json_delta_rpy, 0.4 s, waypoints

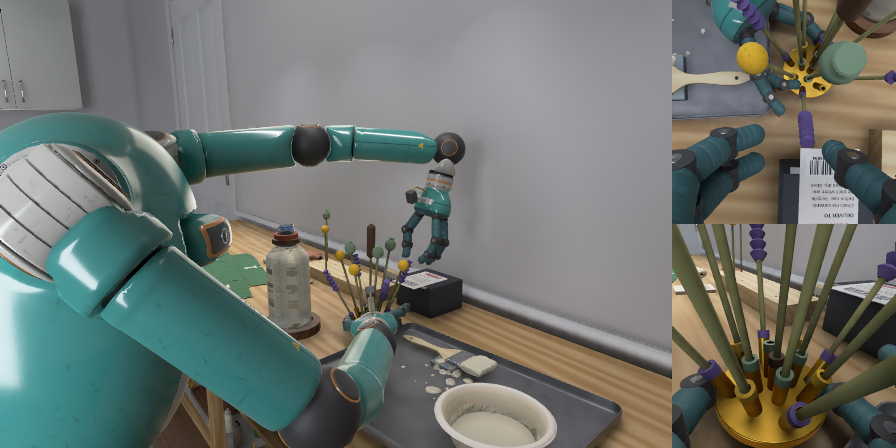R 478 216 34, 26 94 -21, 96 -23 14, 89, tips 0 -56 150, 12 76 146, -12 24 146. L 584 220 166, -30 -6 -95, -37 93 6, 42, tips 0 37 148, 12 -22 146, -12 -22 147. Base. Camera 211 -711 447, 20 96 -21, 98 -21 -3

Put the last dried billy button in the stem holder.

{"right": {"position": {"x": 0.2, "y": 0.0, "z": -0.3}, "rotation": {"roll": -0.2, "pitch": 0.0, "yaw": 0.0}, "grip": 0.58, "thumb": {"thumb_x": 0.0, "thumb_y": 3.5, "thumb_z": 0.6}, "index": {"index_x": 0.0, "index_y": 0.1, "index_z": -0.1}, "middle": {"middle_x": 0.0, "middle_y": -4.9, "middle_z": -1.7}}, "left": {"position": {"x": -46.4, "y": 129.5, "z": 16.0}, "rotation": {"roll": -0.5, "pitch": -6.8, "yaw": -15.7}, "grip": 0.24, "thumb": {"thumb_x": 0.0, "thumb_y": -13.4, "thumb_z": -2.5}, "index": {"index_x": 0.0, "index_y": -1.3, "index_z": 0.0}, "middle": {"middle_x": 0.0, "middle_y": -0.9, "middle_z": 0.0}}, "base": {"forward": 0.2, "left": 0.0, "turn_left": 0.0}}
